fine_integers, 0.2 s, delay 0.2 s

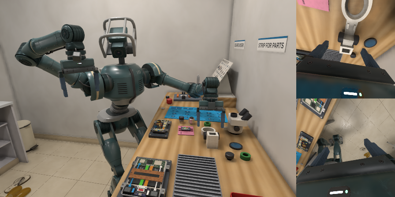R 337 -343 332, 0 0 -100, 0 -100 0, 110. L 561 183 98, 19 -23 -96, 76 65 0, 101. Base. Camera 1018 -513 484, -78 55 -29, 59 81 -5
33661,-34331,33208,-31408,-3,3,11000,56060,18323,9781,11935,26023,-1831,10131,0,0,0

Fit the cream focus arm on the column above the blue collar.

33651,-34294,33227,-31414,-4,1,11000,56449,18873,5468,11340,26184,-1793,10131,-11,13,1
